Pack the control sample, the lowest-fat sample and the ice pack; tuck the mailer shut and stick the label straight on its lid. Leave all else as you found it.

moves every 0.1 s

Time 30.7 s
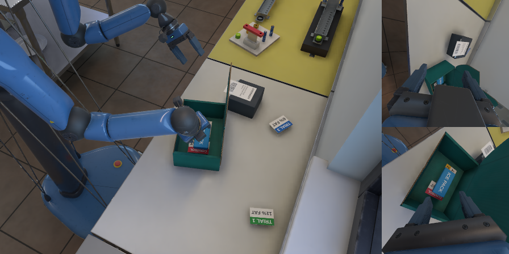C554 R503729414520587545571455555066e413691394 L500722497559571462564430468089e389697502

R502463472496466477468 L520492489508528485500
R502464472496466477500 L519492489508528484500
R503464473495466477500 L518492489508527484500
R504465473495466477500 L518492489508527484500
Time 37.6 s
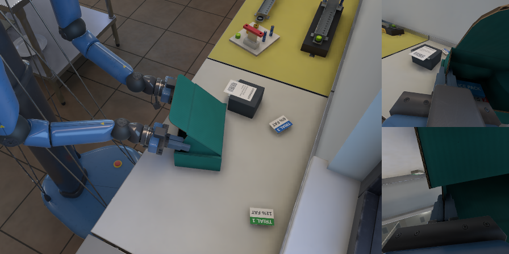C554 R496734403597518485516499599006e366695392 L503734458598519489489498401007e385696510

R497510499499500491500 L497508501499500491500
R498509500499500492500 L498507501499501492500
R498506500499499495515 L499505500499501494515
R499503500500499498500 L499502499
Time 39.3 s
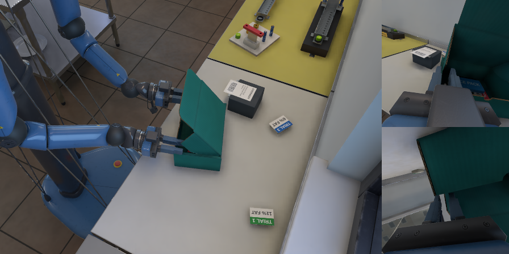C554 R490737403598509484516493598021e363695390 L498737459599510487488497401022e382695513

R481483502518504509500 L482487506499500513500
R485482501519503509500 L487487506499500514500
R488481500519504510500 L492487508499500514500
R491479498520505510500 L498486510499500515500
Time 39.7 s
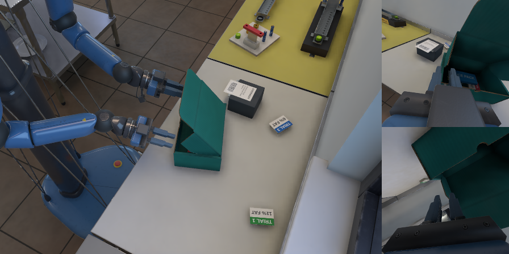C554 R482729404595527484524469592021e353692386 L490731461595529487489493401022e375693519

R492477498521505511500 L503485512499500516500
R494476496521504511500 L509485513498500516500
R496474496522504511500 L514485514498500516500
R499473496523505511500 L520486514498502516500
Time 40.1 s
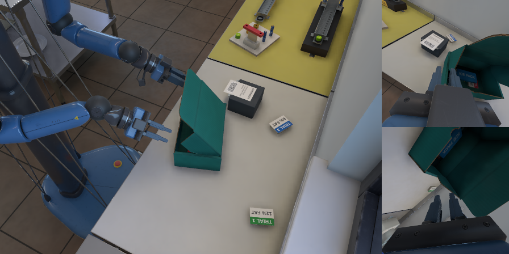C554 R478717402586549491539445574021e350691388 L493723468584553486492487401022e374694514

R501472496524504511500 L525486515497503517500
R503472496524503510500 L528486516497504517500
R505472497524502510500 L529487517497505516500
R506472497524502510500 L528488518497505516500
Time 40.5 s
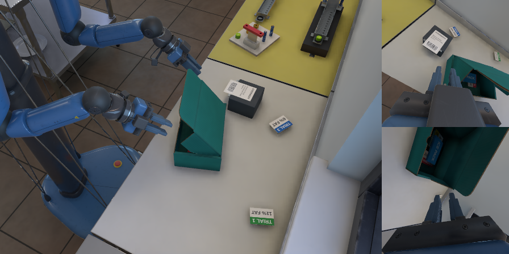C554 R479704400577563507553430548021e359694396 L505717475567571478490480403022e391697504

R506472496524501510500 L528487519496504517500
R506473495524501511500 L527486520496505517500
R507473494523501511500 L527486519497505516500
R509473495522501510500 L525487518497504515500
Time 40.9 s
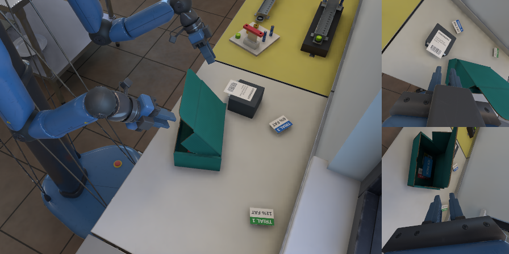C554 R482692398567568530565427520021e379697396 L518711484545584469488472405022e418694503

R510473495523500510500 L522488516497504513500
R511472495523500510500 L516490513498503510500
R511472496522500510500 L511492509499502507500
R510473496520500509500 L505495504499501504500
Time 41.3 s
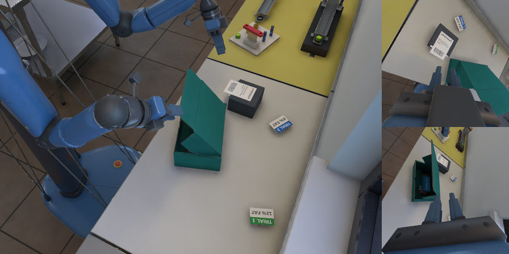C554 R487679396557563553576435496021e398695389 L526707490530589464488466407022e435687506

R509475496517499508500 L501498501
R507480497514499507500
R505486498511500505500 L500500500
R503492500506500502500
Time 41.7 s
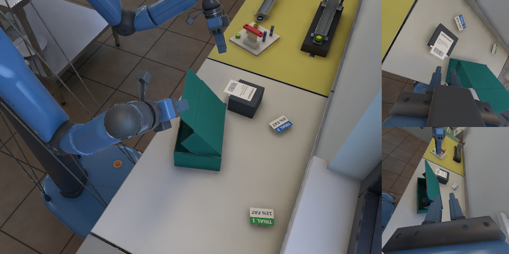C554 R490671395550555566582446483021e408691382 L526706490529589464489466407022e436686506

R501497500502500501500
R500499500
hold
hold
hold
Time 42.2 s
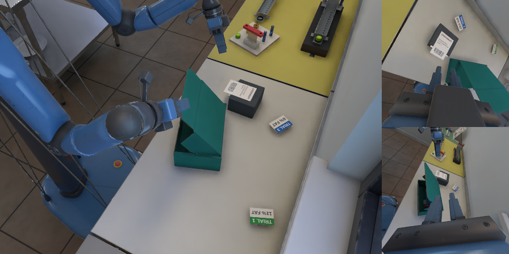C554 R491670395550555567583447482021e409691382 L526706490529589464489466407022e436686506

R500504500e498504501 L500504500e501503500
R500510500e499511501 L500510500e501510500
R500517500e499518500 L500517500e501517500
R500522500e498521501 L500522500e500521500
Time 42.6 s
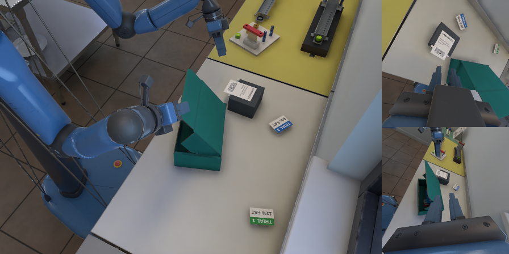C554 R491674395550555567583447482021e408695382 L526711490529589464489466407022e436691506

R500525500e496522502 L500525500e499521500
R500522500e498521501 L500522500e499520500
R500520500e499520501 L499520500e500520500
R500518500e500520500 L499518500e501519500
